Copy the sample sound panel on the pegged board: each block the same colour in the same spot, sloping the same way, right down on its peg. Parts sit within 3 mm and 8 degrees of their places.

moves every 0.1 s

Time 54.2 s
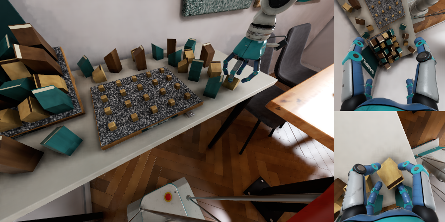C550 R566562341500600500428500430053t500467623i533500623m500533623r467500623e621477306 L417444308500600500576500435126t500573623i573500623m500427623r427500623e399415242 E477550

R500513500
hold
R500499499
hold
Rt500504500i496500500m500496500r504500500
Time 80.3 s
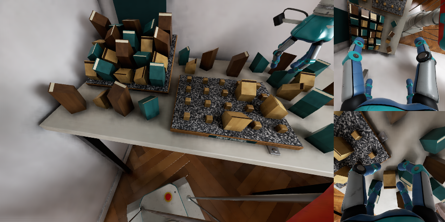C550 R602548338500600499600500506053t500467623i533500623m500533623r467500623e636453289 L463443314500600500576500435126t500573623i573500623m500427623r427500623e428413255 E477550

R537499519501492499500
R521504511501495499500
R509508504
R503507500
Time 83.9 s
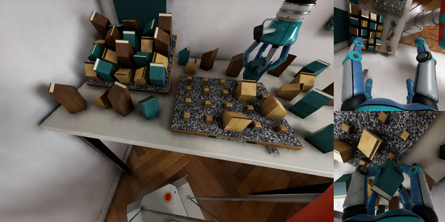C550 R575549336500600500532500595038t500475622i525500622m500526622r474500622e628462300 L463443314500600500576500435126t500573623i573500623m500427623r427500623e428413255 E477550

R480500495500483500500
R492501498500493500500
R498501499
R500501499
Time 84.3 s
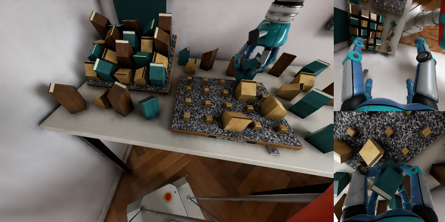C550 R569550335500600500517500599038t500475622i525500622m500526622r474500622e626464303 L463443314500600500576500435126t500573623i573500623m500427623r427500623e428413255 E477550

hold
hold
R500499499
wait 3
R501502500499499501500
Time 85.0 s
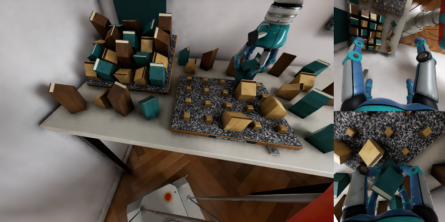C550 R569551335500600500517500598038t500475622i525500622m500526622r474500622e626464303 L463443314500600500576500435126t500573623i573500623m500427623r427500623e428413255 E477550

R501506500499498501500e497501502
R501508499
R500507500
R501507499
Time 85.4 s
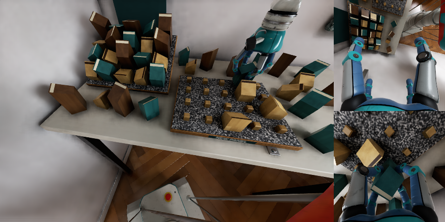C550 R569554335499600499516501599038t500475622i525500622m500526622r474500622e625466304 L463444314500600500576500435126t500573623i573500623m500427623r427500623e428413255 E477550

R501507499
R500506499
R500503500
R500501500
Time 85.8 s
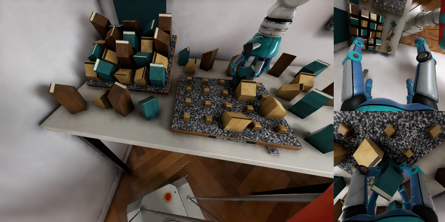C550 R569557335499600499516501599038t500475622i525500622m500526622r474500622e625467304 L463444314500600500576500435126t500573623i573500623m500427623r427500623e427413255 E477550

hold
hold
R500498499500500500500t500518492i474500487m500474487r526500487
Rt500506498i490500497m500490497r510500497
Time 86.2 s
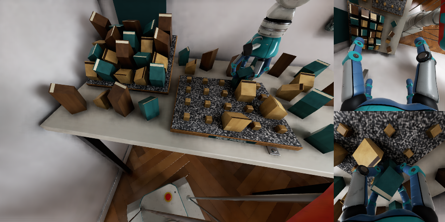C550 R569557335499600499516501599038t500475622i525500622m500526622r474500622e625467304 L463444314500600500576500435126t500573623i573500623m500427623r427500623e427413255 E477550

R500497499t500499500i501500500m500501500r499500500
R500495499t500498500i502500500m500502500r498500500
R500487499t500497500i503500500m500503500r497500500
R501477499t500497500i503500500m500503500r497500500
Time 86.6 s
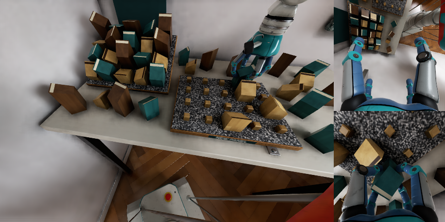C550 R569555335499600499516501599043t500472622i528500623m500528623r472500623e625466304 L463444314500600500576500435126t500573623i573500623m500427623r427500623e428413255 E477550

R506469500500502500500
R514468502500506500500i503500500m500502500r498500500
R531479506500513500500t500498500m500502500r498500500
R547491510500519500500i502500500m500502500r498500500
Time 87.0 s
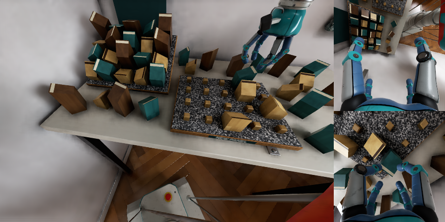C550 R576544336499600499525501597048t500470622i531500623m500531623r469500623e629458298 L463444314500600500576500435126t500573623i573500623m500427623r427500623e428413255 E477550

R559498513500524500500t500498500i502500500r498500500
R564499514500527500500
R567499515500528500500m500501500
R567499515500527500500t500499500
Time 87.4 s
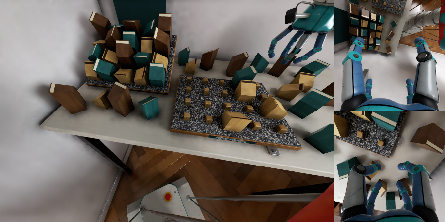C550 R602544342499600499560501580051t500468622i533500623m500532623r467500623e635453289 L463444314500600500576500435126t500573623i573500623m500427623r427500623e428413255 E477550

R567500515500527500500t500499501
R566499514501528500500
R566499514501528499500
R564500514500526499500
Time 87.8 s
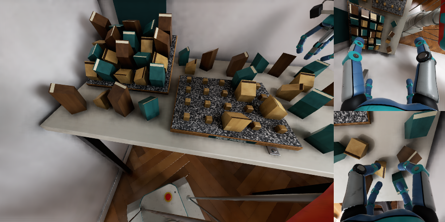C550 R631544349499600500587500549053t500467623i533500623m500533623r467500623e636453287 L463443314500600500576500435126t500573623i573500623m500427623r427500623e427413255 E477550

R554505512500522500500
R542509509500517500500
R525514505500510499500e495515510
R510516502500504499500e495511509
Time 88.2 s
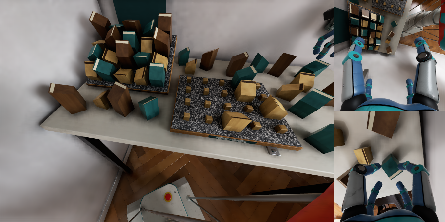C550 R650548353500600499597500526053t500467623i533500623m500533623r467500623e635459291 L463443314500600500576500435126t500573623i573500623m500427623r427500623e427413255 E477550

R502511501
hold
R500501499
hold
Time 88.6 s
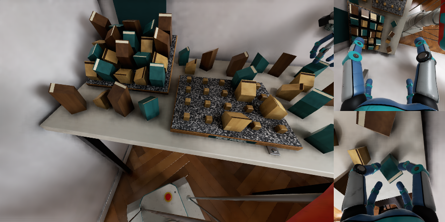C550 R650551353500600500597500525053t500467623i533500623m500533623r467500623e634461292 L463443314500600500576500435126t500573623i573500623m500427623r427500623e428413255 E477550

hold
hold
R500508500
R501517501
